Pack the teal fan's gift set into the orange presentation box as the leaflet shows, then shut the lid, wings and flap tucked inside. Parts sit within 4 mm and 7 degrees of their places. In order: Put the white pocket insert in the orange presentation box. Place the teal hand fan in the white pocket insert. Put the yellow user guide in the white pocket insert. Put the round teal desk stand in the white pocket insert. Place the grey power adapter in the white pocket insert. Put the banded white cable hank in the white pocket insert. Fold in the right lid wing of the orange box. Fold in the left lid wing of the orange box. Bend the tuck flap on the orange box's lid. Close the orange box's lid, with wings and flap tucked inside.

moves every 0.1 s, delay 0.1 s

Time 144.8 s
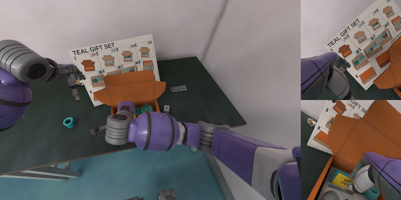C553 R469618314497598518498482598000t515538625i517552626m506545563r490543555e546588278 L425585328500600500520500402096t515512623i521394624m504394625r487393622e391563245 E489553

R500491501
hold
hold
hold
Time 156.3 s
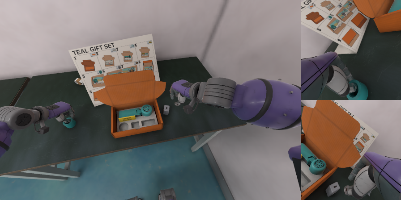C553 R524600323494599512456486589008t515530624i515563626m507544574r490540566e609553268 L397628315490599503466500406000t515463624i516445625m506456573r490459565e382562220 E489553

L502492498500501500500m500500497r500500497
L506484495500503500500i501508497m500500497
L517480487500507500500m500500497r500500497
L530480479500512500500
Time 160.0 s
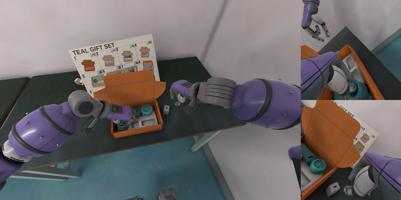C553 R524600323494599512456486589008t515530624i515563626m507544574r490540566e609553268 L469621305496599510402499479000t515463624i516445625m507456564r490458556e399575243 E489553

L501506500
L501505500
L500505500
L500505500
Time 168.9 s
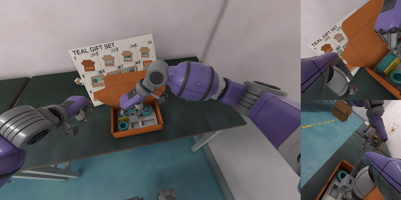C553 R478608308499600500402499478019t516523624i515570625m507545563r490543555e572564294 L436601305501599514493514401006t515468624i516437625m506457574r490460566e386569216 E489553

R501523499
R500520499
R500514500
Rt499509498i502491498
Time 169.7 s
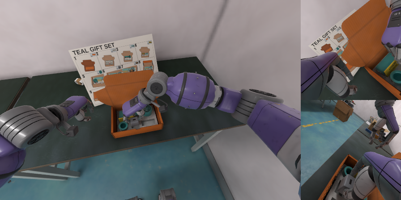C553 R479617307498600500402498478019t514523624i515570625m507545563r490543555e572567292 L436601305501599514493514401006t515468624i516437625m506457574r490460566e386569216 E489553

R500503500499499501500
R500505500
R500505500
R500506499
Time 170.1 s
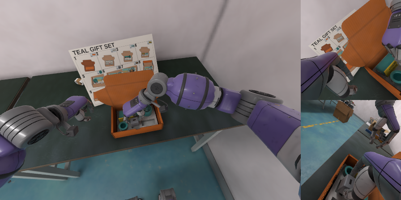C553 R479618307498600499403497477019t514523624i515570625m507545563r490543555e572568291 L436601305501599514493514401006t515468624i516437625m506457574r490460566e386569216 E489553

R500506499
R500506500
R500506500
R500506500t502509499
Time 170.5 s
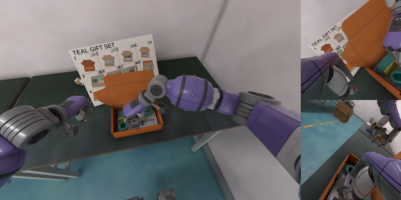C553 R479621307498600499403497477019t514523624i515570625m507545563r490543555e572569291 L436601305501599514493514401006t515468624i516437625m506457574r490460566e386569216 E489553

R500506500
R500505500
R500506500
hold
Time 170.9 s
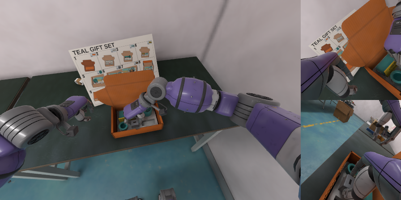C553 R479623307498600499403497477019t516523624i516569625m507545563r490543555e571570290 L436601305501599514493514401006t515468624i516437625m506457574r490460566e386569216 E489553

R501502500
hold
hold
R500500500
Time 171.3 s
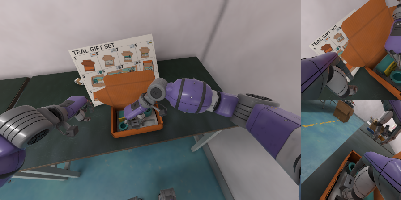C553 R479624307498600499403497477019t516523624i516569625m507545563r490543555e571570290 L436601305501599514493514401006t515468624i516437625m506457574r490460566e386569216 E489553

Rt500505499i500496499 L494499502t500507500i499494500
Rt500500499i500499500 L484498506t500513500i499488500
Rt500499500i500501500 L469502512498500498500
Rt500498500i500501500 L454510518496501495500i500493500e485474496
R500496500t500498500i500502500 L442518523493501491500
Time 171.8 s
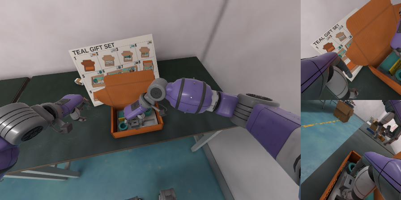C553 R479624307498600499403497477021t515521624i515571625m507545563r490543555e571570290 L427601309503599512493512401023t515480624i515427625m506457574r490460566e382562215 E489553

R500489500t500497500i500503500 L438525524490501485500
R500481501500501500500t500498500 L440528523489500482500
R501474501t500498500m500499505r500498505e505488507 L444528522490500482500
R509474503500506501500i500501500m500499506r500499505 L452526519490500484500
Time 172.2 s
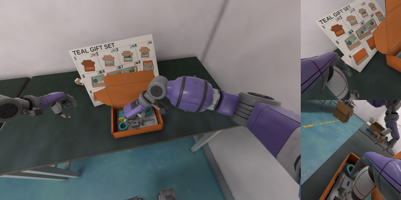C553 R479619307497600499402497478025t515519624i515574625m507545563r490543555e573568292 L404611318523597498493500400025t515481624i515426625m506457574r490460566e382561223 E489553

R528481508499517502500i500501500m500500507r500499505 L464521515492501487500
R547489514499528502500m499500506r500499506 L477514509494501491500
R558492517500534503500m499500505 L490507503497500496500
R560492517501536503500r500499504 L497502500
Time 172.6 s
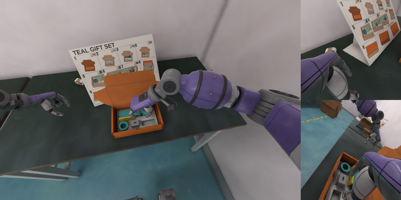C553 R492611311495600500400495505026t515518624i515575625m506544571r490541563e590563284 L391618323540591488491491401025t515481624i515426625m506457574r490460566e386564234 E489553

R562491518501537503500m500500502r500500502
R561490518501538503500
R561488518502538502500
R559487517502537502500
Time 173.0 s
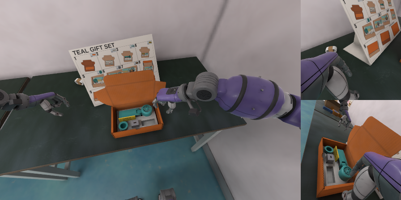C553 R517607319492600505417490555026t515518624i515575625m506544574r490540566e609552268 L391619323540591488492490401025t515481624i515426625m506457574r490460566e386564234 E489553

R552486516502533501500
R545486514502529501500
R533489511502521501500
R521493507501513501500
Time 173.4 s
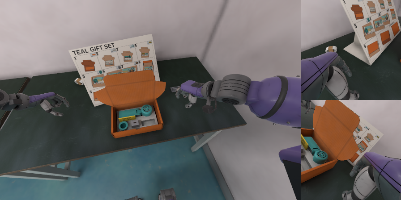C553 R538602325493599512449487585026t515518624i515575625m506544574r490540566e617542259 L391619323539591488492490401025t515481624i515426625m506457574r490460566e386564234 E489553

R510497503500506500500
R503499501
hold
hold
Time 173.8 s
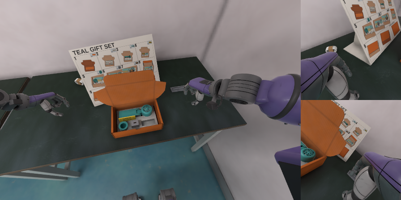C553 R541600326494599512456486589026t515518624i515575625m506544574r490540566e617540259 L391619323539591488492490401025t515481624i515426625m506457574r490460566e386564234 E489553

B501501499
B507505496
B516512490
B525519484
B534525478
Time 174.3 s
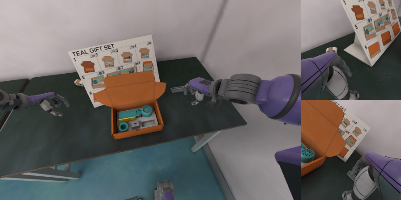C553 R541600327494599513456486589026t515518624i515575625m506544574r490540566e615540260 L391618323539591488492491401025t515481624i515426625m506457574r490460566e384564236 E489553

B541529474
B546532472
B548534470
B549535469
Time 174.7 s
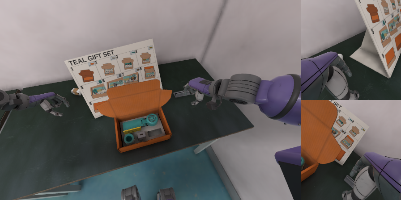C553 R541600326494599512456486589026t515518624i515575625m506544574r490540566e615540260 L391619323539591488492490401025t515481624i515426625m506457574r490460566e384564237 E489553

B548534469
B544531473
B537527476
B529521481
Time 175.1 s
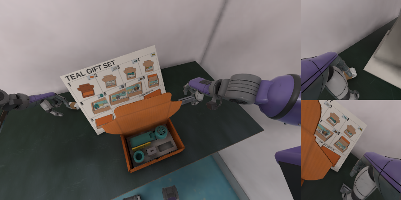C553 R542600326494599512456486589026t515518624i515575625m506544574r490540566e616540259 L391619323539591488492490401025t515481624i515426625m506457574r490460566e385564236 E489553

B521515486
B512508493
hold
hold
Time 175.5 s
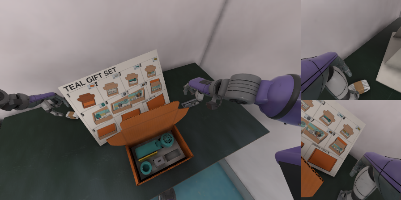C554 R542601326494599512456487589026t515518624i515575625m506544574r490540566e618540258 L391619322539591488492490401025t515481624i515426625m506457574r490460566e387564234 E489553

hold
hold
L499501501
hold
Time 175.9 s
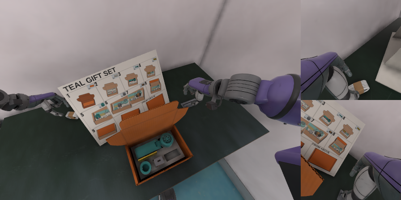C553 R541600326494599512456486589026t515518624i515575625m506544574r490540566e617540259 L391619323539591488492490401025t515481624i515426625m506457574r490460566e386564234 E489553

hold
hold
L500501500
L500503500
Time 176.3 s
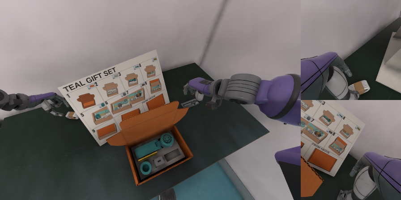C553 R541600326494599512456486589026t515518624i515575625m506544574r490540566e617540259 L391619323539591488492490401025t515481624i515426625m506457574r490460566e386564234 E489553

L500505499
L500506499
L500506499
L501506500
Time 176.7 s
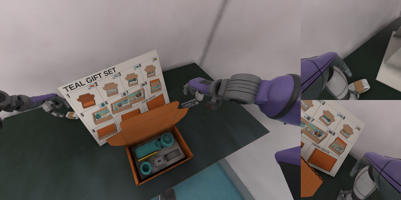C553 R541600326494599512456486589026t515518624i515575625m506544574r490540566e617540259 L391621322539591488492490401025t515481624i515426625m506457574r490460566e387565234 E489553

L501506500
L500506500
L500505499
L500505500
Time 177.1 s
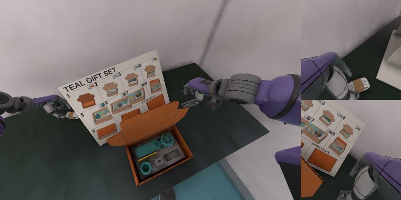C553 R541600326494599512456486589026t515518624i515575625m506544574r490540566e617540259 L391623322539591488492490401025t515481624i515426625m506457574r490460566e388566234 E489553

L500505500
L500506500
L500506500
L500506500
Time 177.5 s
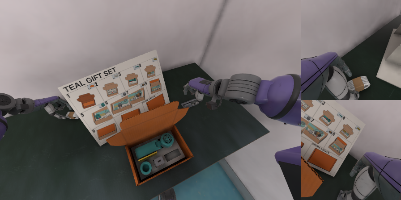C553 R541600326494599512456486589026t515518624i515575625m506544574r490540566e617540259 L391626322539591488492490401025t515481624i515426625m506457574r490460566e388567235 E489553

L500505500
L500505500
L500504500
hold
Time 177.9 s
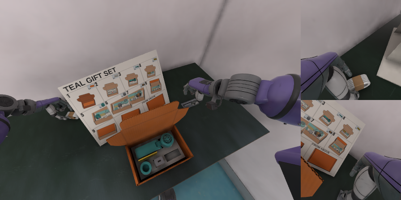C553 R541600326494599512456486589026t515518624i515575625m506544574r490540566e617540259 L391628322539591488492490401025t515481624i515426625m506457574r490460566e389568235 E489553

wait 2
Lt501494500i500505500
Lt500489500i500511500
Lt500488500i500512500
Lt500490500i500508500
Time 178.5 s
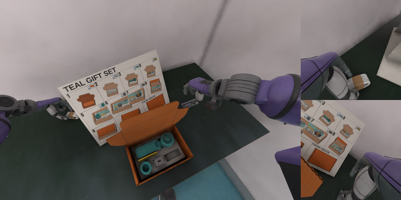C553 R541600326494599512456486589026t515518624i515575625m506544574r490540566e617540259 L391628322539591488492490401015t515474624i515432626m506457574r490460566e389568235 E489553

Lt500499500i500503499
Lt501495498i501507497m500500497r500500498
Lt501492497i501510496r500500497
Li501508497
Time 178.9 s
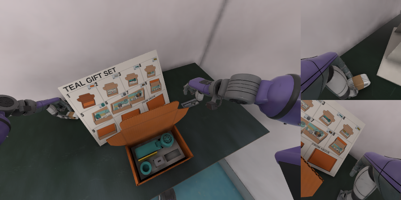C553 R541600326494599512456486589026t515518624i515575625m506544574r490540566e617540259 L391628322539591488492490401012t515473624i515435625m506457573r490460565e389568235 E489553

Lt501489497i501509498m500500497r500500497
Lm500500497r500500497
Lt501490498m500500497
Li502510498m500500497r500500497
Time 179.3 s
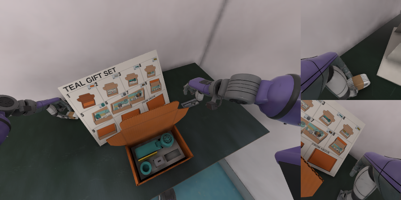C553 R541600326494599512456486589026t515518624i515575625m506544574r490540566e617540259 L391628322539591488492490401011t515472624i515435625m506456569r490460561e389568235 E489553

L500495500
L500487500m500500497r500499497
L500480500
L500479500m500500497
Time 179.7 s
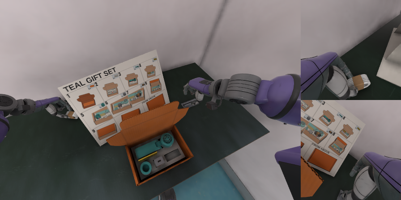C553 R541600326494599512456486589026t515518624i515575625m506544574r490540566e617540259 L391625322539591488492490401011t515472624i516435625m506456566r490459558e388566234 E489553

L500483500500500499500m500499498r500499499
hold
hold
hold
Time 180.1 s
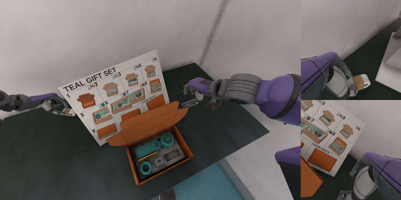C553 R541600326494599512456486589026t515518624i515575625m506544574r490540566e617540259 L391619322540591488492490401011t515472624i516435625m506456563r490458556e387565234 E489553

hold
B498498501
B492494505
B483487511
B475480516
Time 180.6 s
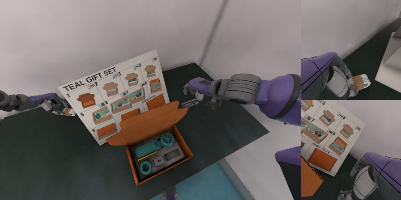C554 R542601326494599512456487589026t515518624i515575625m506544574r490540566e619540258 L391619322540591488492490401011t515472624i516435625m506456563r490458556e388564231 E489553

B467473521
B461468525
B457465528
B455464528
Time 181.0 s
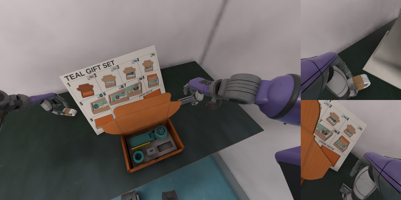C553 R541600326494599512456486589026t515518624i515575625m506544574r490540566e619540258 L391619322540591488492490401011t515472624i516435625m506456563r490458556e389565231 E489553

B454463529
B456464528
B459466527
B465471524
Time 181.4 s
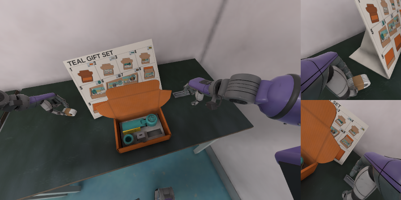C553 R541600327494599512456486589026t515518624i515575625m506544574r490540566e619540258 L391619322540591488492491401011t515472624i516435625m506456563r490458556e388565231 E489553

B471476519
B478482515
B486489509
hold
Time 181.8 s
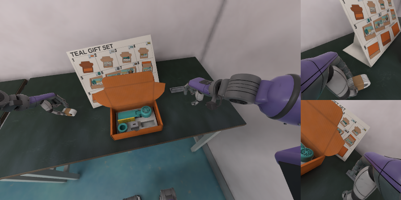C553 R541600327494599512456486589026t515518624i515575625m506544574r490540566e617540259 L391619322540591488492491401011t515472624i516435625m506456563r490458556e387565233 E489553

hold
hold
hold
hold
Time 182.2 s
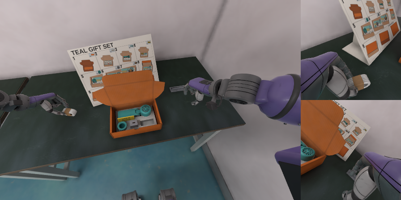C553 R541600326494599512456486589026t515518624i515575625m506544574r490540566e618540258 L391619322540591488492490401011t515472624i516435625m506456563r490458556e387565233 E489553

hold
hold
L507496495500499500500
L517490489500498500500
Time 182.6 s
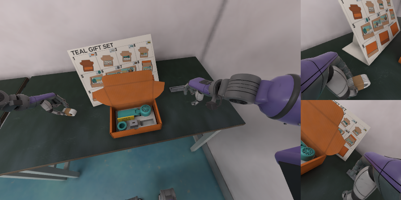C553 R541600326494599512456486589026t515518624i515575625m506544574r490540566e617540259 L391619322540591488492490401011t515472624i516435625m506456563r490458556e386564232 E489553

L531482482500497500500
L542477477500496499500
L550474475500496499500
L555474476500496499500
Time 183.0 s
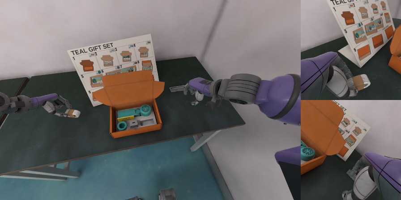C553 R541600326494599512456486589026t515518624i515575625m506544574r490540566e617540259 L405612314540591490497491400011t515472624i516435625m506456563r490458556e381559220 E489553

L558474480500496498500
L561476483500496498500
L563478486500495498500
L563481488500495499500
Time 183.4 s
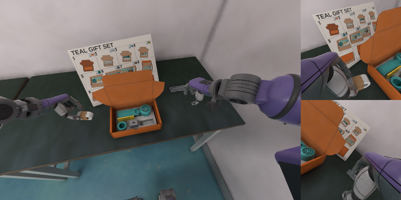C553 R541600326494599512456486589026t515518624i515575625m506544574r490540566e617540259 L429601307541591493503491400011t515472624i516435625m506456563r490458556e380558217 E489553

L565484491500495499500
L565488495500495498500
L565494500500495498500
L566500504500495499500
